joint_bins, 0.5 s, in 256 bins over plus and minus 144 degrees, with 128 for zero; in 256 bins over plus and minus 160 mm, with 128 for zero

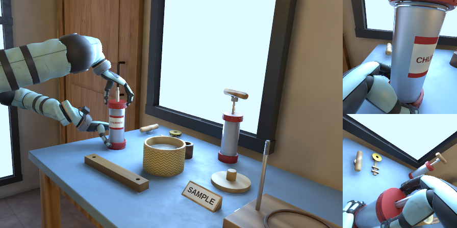R joints 113 44 -84 81 109 -115 136, 627 -119 169, -1 0 -100, 79 -62 -1, 61, tips 13 3 105, 18 76 105, 4 77 105. L joints 80 24 -71 83 34 -62 150, 625 -115 19, 26 -72 -64, -94 -34 0, 61, tips 13 -4 104, 18 -77 105, 4 -78 105. Torso joints 182. Base. Camera 58 -967 387, 68 69 -24, 72 -69 7

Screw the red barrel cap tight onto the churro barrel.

134 119 117 113 147 117 151 146 128 128 128 128 128 128 128 128 128 128 128 128 128 128 128 128 146 128 128 128 128 128 128 128 128 128 128 128 128 128
